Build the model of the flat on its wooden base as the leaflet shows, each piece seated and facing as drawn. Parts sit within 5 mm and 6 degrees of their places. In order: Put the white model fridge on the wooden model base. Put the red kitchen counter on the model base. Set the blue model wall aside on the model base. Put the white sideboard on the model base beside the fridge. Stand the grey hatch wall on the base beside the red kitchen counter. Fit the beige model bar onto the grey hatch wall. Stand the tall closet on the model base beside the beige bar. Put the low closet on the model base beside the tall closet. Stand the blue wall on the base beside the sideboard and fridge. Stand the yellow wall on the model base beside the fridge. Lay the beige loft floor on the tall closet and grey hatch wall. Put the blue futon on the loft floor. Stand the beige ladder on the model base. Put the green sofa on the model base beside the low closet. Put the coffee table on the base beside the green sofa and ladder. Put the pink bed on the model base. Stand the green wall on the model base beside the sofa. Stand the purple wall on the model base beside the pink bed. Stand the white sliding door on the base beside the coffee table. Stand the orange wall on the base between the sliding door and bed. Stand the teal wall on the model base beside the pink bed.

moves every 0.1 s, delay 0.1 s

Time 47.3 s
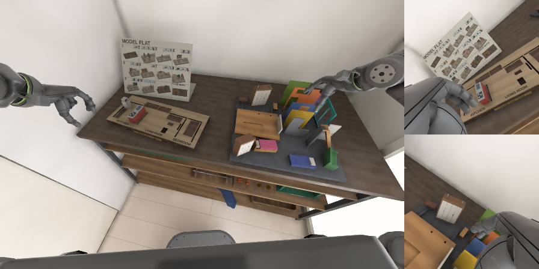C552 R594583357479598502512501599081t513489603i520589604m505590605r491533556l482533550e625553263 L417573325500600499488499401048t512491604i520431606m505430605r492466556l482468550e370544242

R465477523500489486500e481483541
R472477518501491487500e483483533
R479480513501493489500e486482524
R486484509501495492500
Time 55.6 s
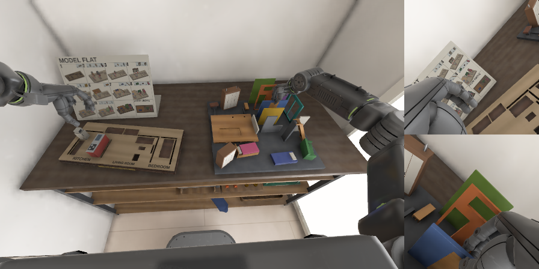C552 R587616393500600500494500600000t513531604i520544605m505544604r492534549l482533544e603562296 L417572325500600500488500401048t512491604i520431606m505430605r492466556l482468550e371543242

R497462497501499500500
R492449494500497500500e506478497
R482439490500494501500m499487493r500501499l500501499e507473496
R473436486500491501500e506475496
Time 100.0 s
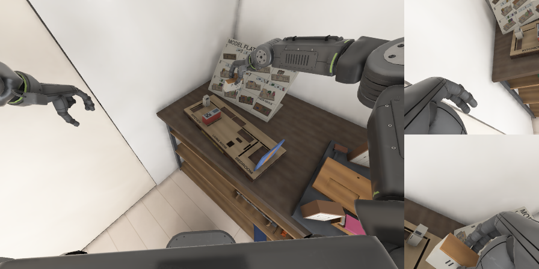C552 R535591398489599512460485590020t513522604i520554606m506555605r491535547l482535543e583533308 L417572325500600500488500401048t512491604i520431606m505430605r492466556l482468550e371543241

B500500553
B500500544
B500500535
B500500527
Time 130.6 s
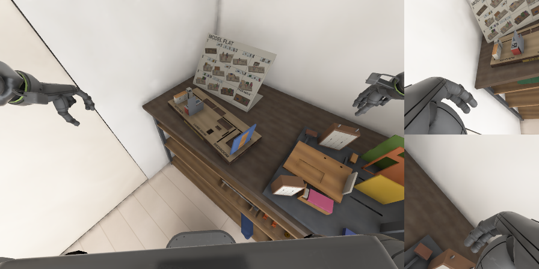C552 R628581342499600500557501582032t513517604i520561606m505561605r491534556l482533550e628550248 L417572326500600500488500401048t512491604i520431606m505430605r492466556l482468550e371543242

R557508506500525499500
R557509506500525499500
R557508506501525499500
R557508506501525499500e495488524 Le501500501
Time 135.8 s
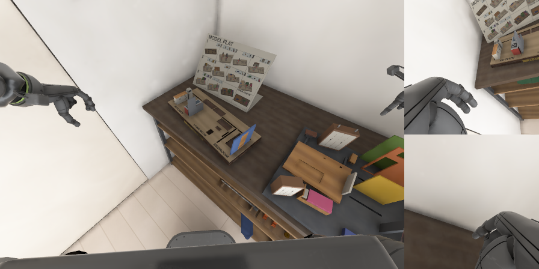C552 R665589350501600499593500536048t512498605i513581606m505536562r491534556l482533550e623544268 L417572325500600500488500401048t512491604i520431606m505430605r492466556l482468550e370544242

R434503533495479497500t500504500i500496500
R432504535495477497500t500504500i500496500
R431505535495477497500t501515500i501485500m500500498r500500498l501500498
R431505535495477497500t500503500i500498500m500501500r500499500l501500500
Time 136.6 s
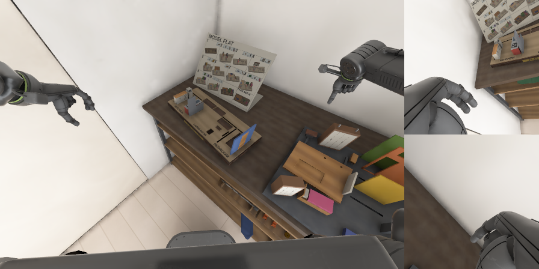C552 R625592372511599491567499575039t513504605i513575606m505537562r491533556l482533550e616539281 L417572325500600500488500401048t512491604i520431606m505430605r492466556l482468550e371544242

R430505535497477496500
R431505534497477496500
R432505534498478496500e464498536
R434505533498478496500
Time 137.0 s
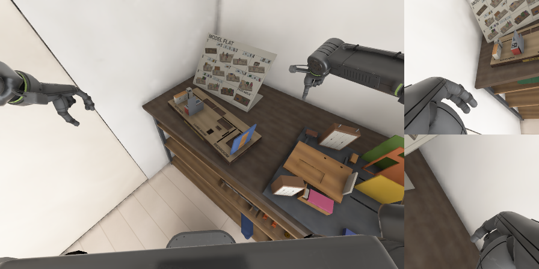C552 R604594383518598491546500589040t513503605i513575606m505537562r491534556l482533550e607538292 L417572325500600500488500401048t512491604i520431606m505430605r492466556l482468550e371544242

R441504529498481496500
R451503523499484497500
R468501515500489498500
R483501507500494499500
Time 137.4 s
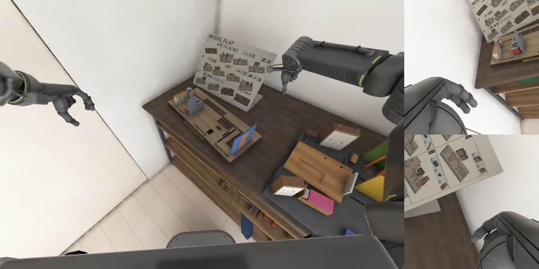C552 R586595392525597493527500596040t513503605i513575606m505537562r491534556l482533550e595538302 L417572325500600499488500401048t512491604i520431606m505430605r492466556l482468550e371544242

R494500502
hold
hold
hold
B500500497
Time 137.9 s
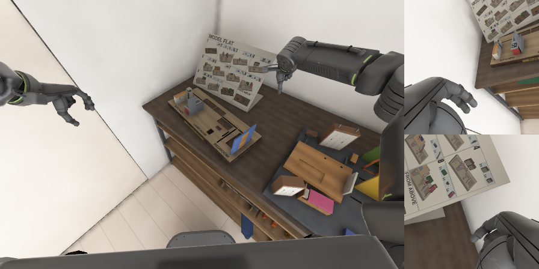C552 R584595393525597493524500597040t513503605i513575606m505537562r491534556l482533550e594539303 L417572325500600500488500401048t512491604i520431606m505430605r492466556l482468550e371544242

B500500487
B500500472
B500500457
B500499445
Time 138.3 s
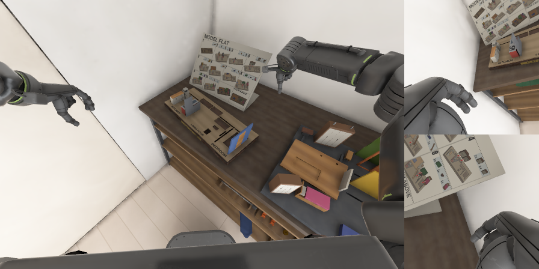C552 R584595393525597493524500597040t513503605i513575606m505537562r491534556l482533550e595539303 L417572325500600500488500401048t512491604i520431606m505430605r492466556l482468550e371544242

B500499436
B500500430
B500500426
B501499426
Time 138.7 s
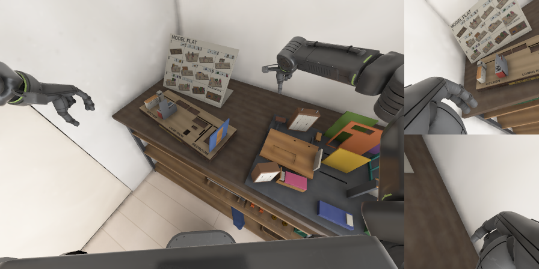C552 R584595393525597493524500597040t513503605i513575606m505537562r491534556l482533550e594539303 L417572325500600499488499401048t512491604i520431606m505430605r492466556l482468550e371544242

B501499429
B500500436
B500500445
B500500457
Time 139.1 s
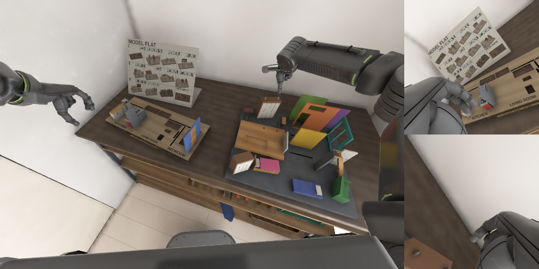C552 R584595393525597493524500597040t513503605i513575606m505537562r491534556l482533550e594539303 L417572325500600499488499401048t512491604i520431606m505430605r492466556l482468550e370544242

B500500471
B500500486
hold
hold
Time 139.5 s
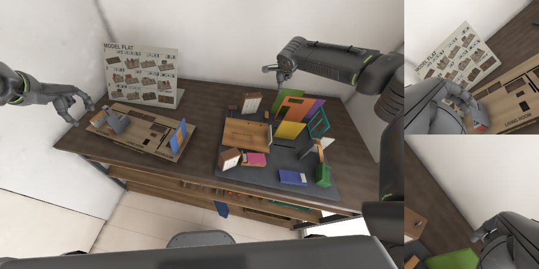C552 R584595393525597494524500597040t513503605i513575606m505537562r491534556l482533550e594539303 L417572325500600499488499401048t512491604i520431606m505430605r492466556l482468550e370544242

hold
hold
hold
R501512499
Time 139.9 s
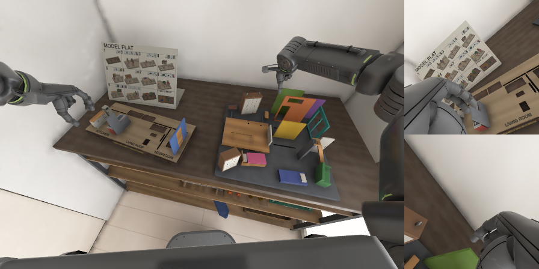C552 R584595393525597493524500597040t513503605i513575606m505537562r491534556l482533550e594539303 L417572325500600500488500401048t512491604i520431606m505430605r492466556l482468550e371544242

R501525498
R501538498
R501545498
R501549498
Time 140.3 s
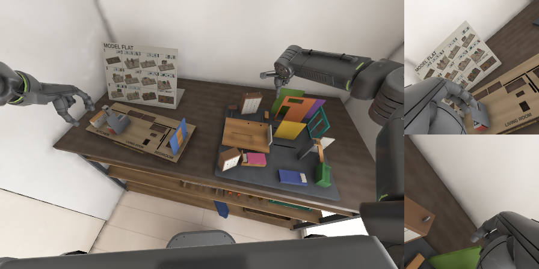C552 R584603393525597493524500597040t513503605i513575606m505537562r491534556l482533550e594541304 L417572325500600500488500401048t512491604i520431606m505430605r492466556l482468550e371544242

R502550498e492524507
R502551498e490523506
R502549498501501500500
R501544498
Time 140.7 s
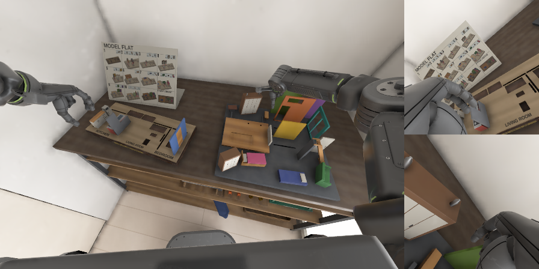C552 R584618393525597493525500597040t513503605i513575606m505537562r491534556l482533550e592549305 L417572325500600500488500401048t512491604i520431606m505430605r492466556l482468550e371544242

R501537498
R501525498
hold
hold
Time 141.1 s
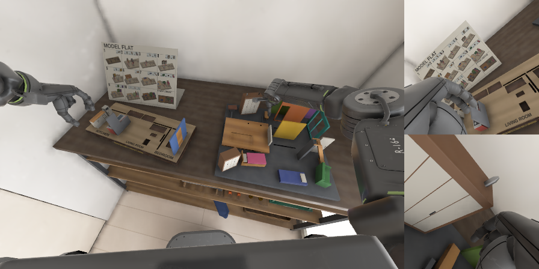C552 R585630393525597493525500597040t513503605i513575606m505537562r491534556l482533550e589556307 L417572325500600500488500401048t512491604i520431606m505430605r492466556l482468550e371544242

hold
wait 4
R501499498
hold
hold
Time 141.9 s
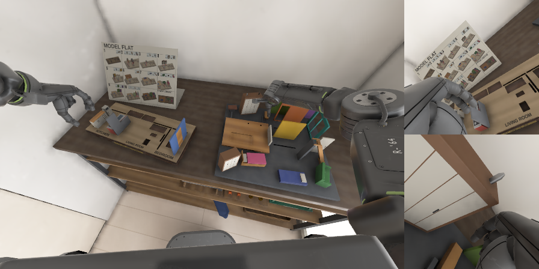C552 R585630393525597494525500597040t513503605i513575606m505537562r491534556l482533550e589556307 L417572325500600500488500401048t512491604i520431606m505430605r492466556l482468550e371544242

hold
R501507499
R500515499
R500521499
R500521499
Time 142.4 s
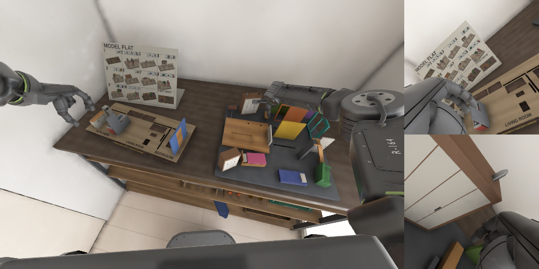C552 R585632393525597494525500597040t513503605i513575606m505537562r491534556l482533550e589557307 L417572325500600500488500401048t512491604i520431606m505430605r492466556l482468550e371544242

R500515498
R500508498
hold
Rt500501500i500499500
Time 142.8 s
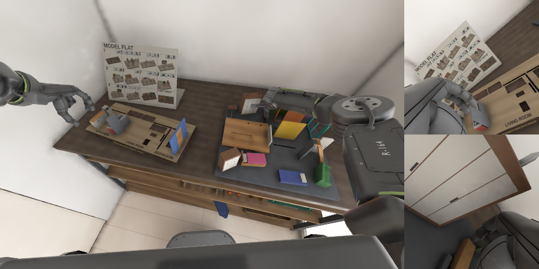C552 R585638392525597494525500597040t513503605i513575606m505537562r491534556l482533550e587560307 L417572325500600500488500401048t512491604i520431606m505430605r492466556l482468550e371544242

Rt500504500i500497500
hold
Rt500503500i500497500
Rt500503500i500497500
R500499499t500503500i500497500
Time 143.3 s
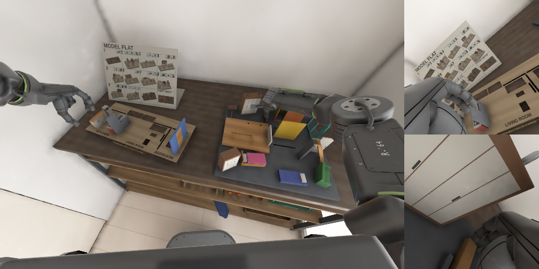C552 R585638392525597494525500597035t513506605i513572606m505537562r491534556l482533550e587561307 L417572325500600500488500401048t512491604i520431606m505430605r492466556l482468550e371544242

Rt500503500i500496500
Rt500499500i500500499
Rt500504500i500496500m500500499r500500499l500500499
Rt500510499i500491499m500500497r500500497l500500498
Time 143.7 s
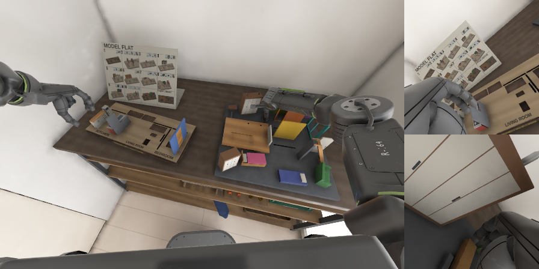C552 R585638392525597494525500597033t513507605i513570605m505537562r491534556l482533550e587561308 L417572325500600500488500401048t512491604i520431606m505430605r492466556l482468550e371544242

Rt501512499i501489499l501500498
Rm500500497l501500498
Rt501513499i501487499m500500497r500500498l501501498
Rr500500498l501500498
Rm500500497r500500498l500500498
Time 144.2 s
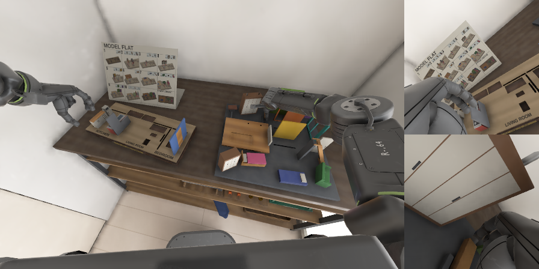C552 R585638392525597494525500597031t513509605i513569605m505537558r492534552l483533547e587561308 L417572325500600500488500401048t512491604i520431606m505430605r492466556l482468550e371544242

hold
Rm500500498r500500498l500500498
R500498499m500500498r500500498
R500490499
R500479499
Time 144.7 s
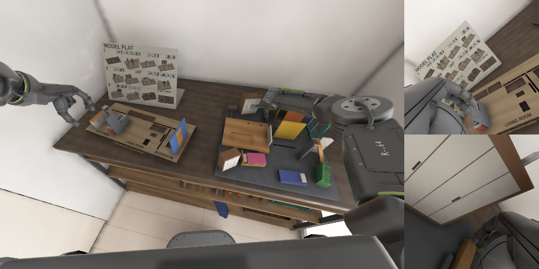C552 R585638392525597494525500597031t513509605i513569605m505537554r492533549l482533545e587561308 L417572325500600500488500401048t512491604i520431606m505430605r492466556l482468550e371544242

R501463499m500501499r500501499l500501499e509476497
R501448499
R501436499
R499429498
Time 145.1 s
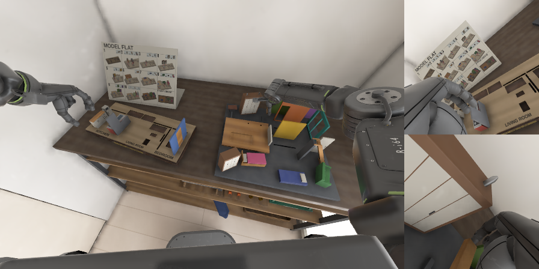C552 R585626393525597494525499597032t513509605i513569605m505538553r492534548l482534544e590555307 L417572325500600500488500401048t512491604i520431606m505430605r492466556l482468550e371544242

R491428498t500514499r500501499l500501499
R480431498e500467497
R462444498499499500500e488471504
R446460497
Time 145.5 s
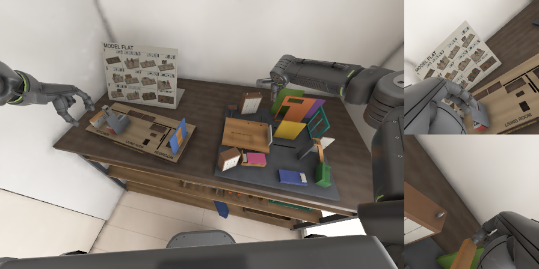C552 R581605393525597494525499597031t512509605i513569605m505538553r492535547l482535543e594544304 L417572325500600500488500401048t512491604i520431606m505430605r492466556l482468550e371544242

R433478497r499501499
R428493497500499500500
R427509497e458503520
R429521497500498500500e455509520
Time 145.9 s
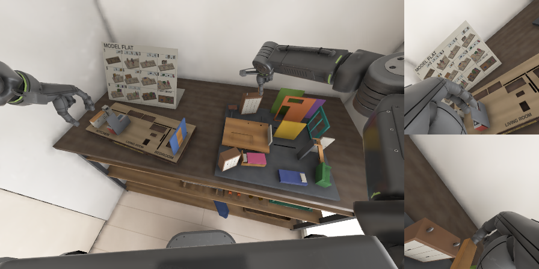C552 R562598392525597494524500597031t512509605i513569605m505538553r491536547l482535543e586539308 L417572325500600499488500401048t512491604i520431606m505430605r492466556l482468550e371544242

R431530497e453515518
R432535497e449520517
R435540497500499501500
R437543497
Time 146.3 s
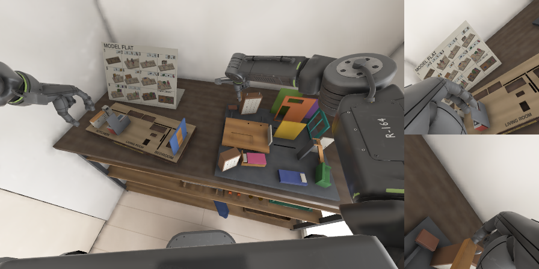C552 R540607392526596494523500597031t512509605i513569605m505538553r491536547l482535543e572542314 L417572325500600500488500401048t512491604i520431606m505430605r492466556l482468550e371544242

R440547497
R442549498501498501500
R446551497
R451550497
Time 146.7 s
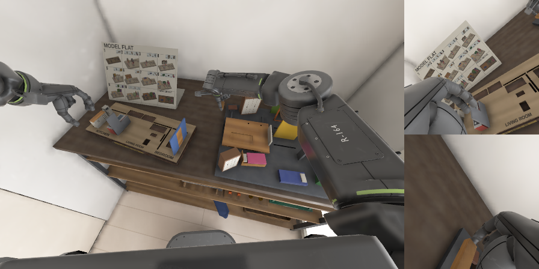C552 R522622391525597494522501598031t512509605i513569605m505538553r491536547l482535543e556552317 L417572325500600500488500401048t512491604i520431606m505430605r492466556l482468550e371544242

R464546497501499500500
R477541498
R489528498
hold
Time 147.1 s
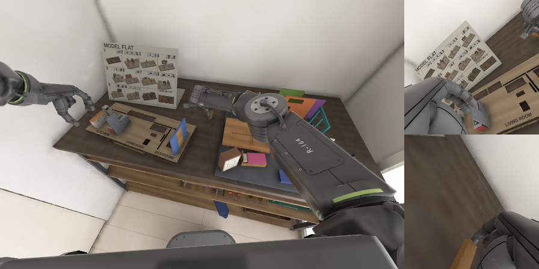C552 R510636391525597494521501598031t512509605i513569605m505538553r491536547l482535543e540565314 L417572325500600500488500401048t512491604i520431606m505430605r492466556l482468550e371544242

hold
hold
hold
hold
R501503499501499499500
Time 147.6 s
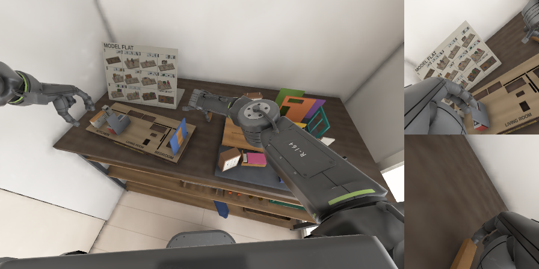C552 R509639391525597495521500598031t512509605i513569605m505538553r491536547l482535543e536568313 L417572325500600500488500401048t512491604i520431606m505430605r492466556l482468550e371544242

R502507500502499497500
R502509500
R502509499
R501506499
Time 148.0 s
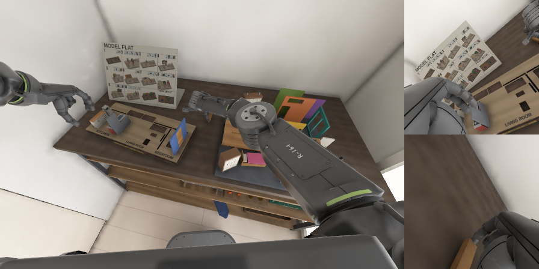C552 R510640391527596496520498598031t512509605i513569605m505538553r491536547l482535543e534570312 L417572325500600500488500401048t512491604i520431606m505430605r492466556l482468550e371544242

hold
hold
R502500498
hold
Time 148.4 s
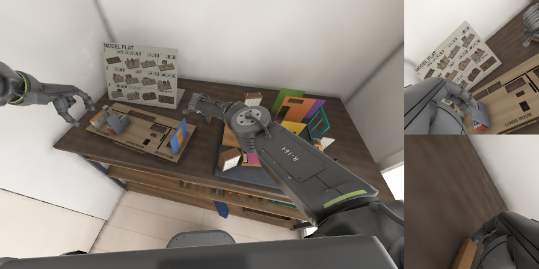C552 R510642392528596496520498598031t512509605i513569605m505538553r491536547l482535543e532572311 L417572325500600500488500401048t512491604i520431606m505430605r492466556l482468550e371544242

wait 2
Rt501510499i501490499
Rt500503500i500497500
Rt500499500i500501500
Rt500499500i500501500
Rt500498500i500502500
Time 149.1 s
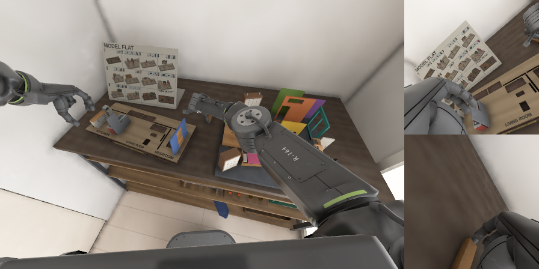C552 R510642392528596496520498598033t512508605i513571605m505538553r491536547l482535543e533572311 L417572325500600500488500401048t512491604i520431606m505430605r492466556l482468550e371544242

Rt500497500i500502500
Rt500494500i500505500m500500501r500499501l500500501
Rt501493500m500499504
Rt501493500m500498506r500500504l500499503
Rt502495500m500499506r500499504l501498505
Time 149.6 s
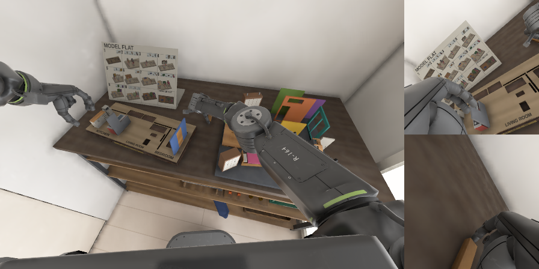C552 R510642392528596496520498598041t511503605i512576605m505537556r491535548l481535543e533572311 L417572325500600500488500401048t512491604i520431606m505430605r492466556l482468550e371544242

R501498498m500500505r500499506e500504499
R501491498t502499499l500500503e507500502
R502482498500499500500t501501500r500500503l500500501e516494506
R505468498500497500500t500503500m500500501l500500501
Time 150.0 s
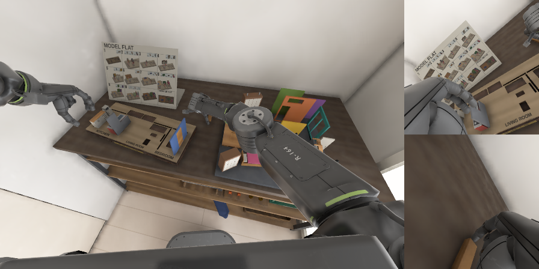C552 R510641391528596496520498598045t514499604i513576605m505537562r491534554l482533548e533572311 L417572325500600500488500401048t512491604i520431606m505430605r492466556l482468550e371544242

R509458497500494501500t499503500r500500501
R518459494499488503500l501500501
R527466492499483504500
R534473489499479505500
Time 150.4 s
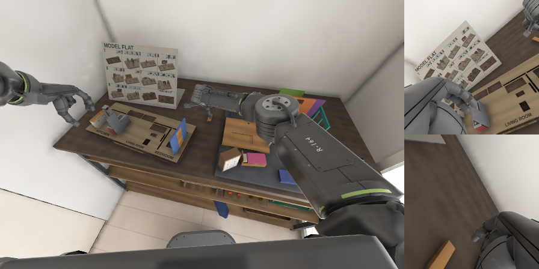C552 R513630391527596499512498599042t513502604i513576605m505536562r491534555l482533549e545566315 L417572325500600500488500401048t512491604i520431606m505430605r492466556l482468550e371544242

R537478488498477506500
R537479488498476506500
R537481488498475506500
R538481489498475506500e557485484
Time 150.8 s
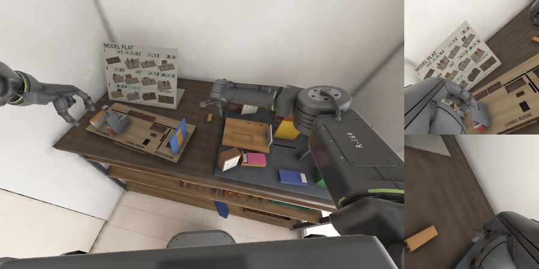C552 R523623388522598503488499599042t513502604i513576605m505536562r491534555l482533550e568559315 L417572325500600500488500401048t512491604i520431606m505430605r492466556l482468550e371544242

R538481489498475506500
R538481490498475506500
R538481489497475506500
R538481490497475505500
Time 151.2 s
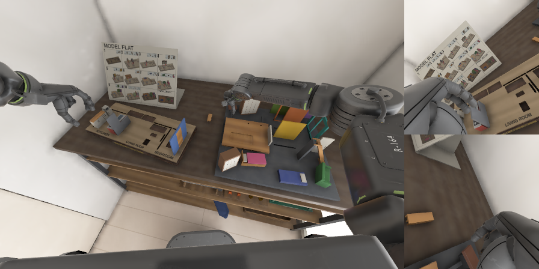C552 R534618385515599506462500593042t513502604i513576605m505536562r491534555l482533550e585555309 L417572325500600500488500401048t512491604i520431606m505430605r492466556l482468550e371544242

R538482490497475505500
R537484490496475505500
R537487491496475504500
R537490491496475505500
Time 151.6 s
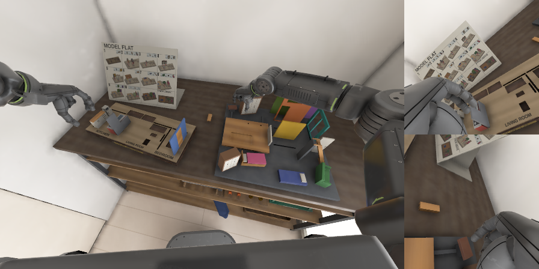C552 R545613382509599505440501580042t513502604i513576605m505536562r491534555l482533550e596553303 L417572325500600500488500401048t512491604i520431606m505430605r492466556l482468550e371544242

R537494491496475504500
R536497491496476505500
R535500491496476504500
R530500492497479504500
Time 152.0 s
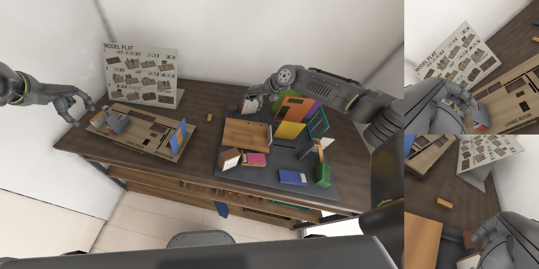C552 R556611380504600502421501561042t513502604i513576605m505536562r491534555l482533550e602556299 L417572325500600500488500401048t512491604i520431606m505430605r492466556l482468550e371544242

R525500493498482503500
R517500495499488502500
hold
hold
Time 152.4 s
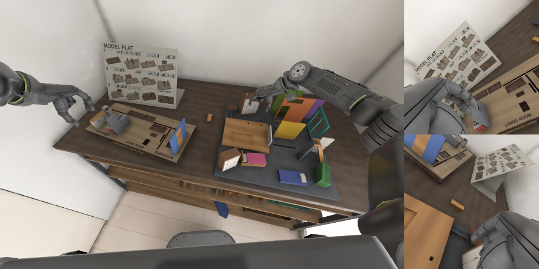C552 R563612378500600501411500546042t513502604i513576605m505536562r491534555l482533550e602559298 L417572325500600500488500401048t512491604i520431606m505430605r492466556l482468550e371544242

hold
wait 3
Rt500498500i501502500m500500503
Rt500495500i503507500m499504519
Rt500491500i505510500m499524537
